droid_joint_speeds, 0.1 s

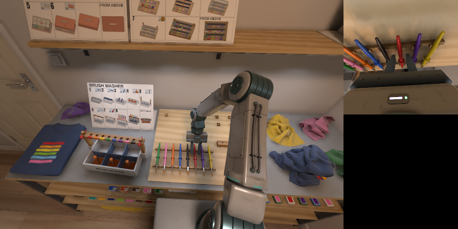R joints 14 56 25 104 -20 56 23, 448 40 42, -50 1 -87, -1 -100 0, 28. Torso joints 610. Base. Camera 4 154 802, 69 3 -72, 5 -100 0

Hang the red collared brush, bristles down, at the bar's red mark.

[-0.02, 0.06, -0.03, 0.02, -0.02, -0.08, 0.02, 0.74, 0.000, 0.000, 0.000, 0.00]
